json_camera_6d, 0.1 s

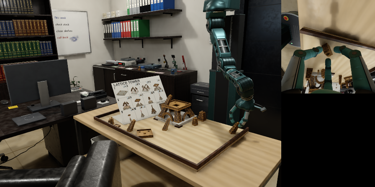R 559 167 1226, -19 93 32, -86 0 -51, 37, tips 0 -27 153, 23 13 153, -23 13 152. Base. Camera 594, -4 -96 -26
{"arm": {"position": [0.559, 0.167, 1.226], "rotation": [0.473, 0.378, -0.796, -0.859, -0.001, -0.512], "gripper": 0.037, "thumb": [0.000, -0.027, 0.153], "index": [0.023, 0.013, 0.153], "middle": [-0.023, 0.013, 0.152]}, "base": [0.000, 0.000, 0.000]}

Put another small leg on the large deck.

{"arm": {"position": [0.555, 0.179, 1.235], "rotation": [0.475, 0.378, -0.794, -0.858, -0.001, -0.514], "gripper": 0.037, "thumb": [0.000, -0.027, 0.153], "index": [0.023, 0.014, 0.153], "middle": [-0.023, 0.014, 0.152]}, "base": [0.000, 0.000, 0.000]}
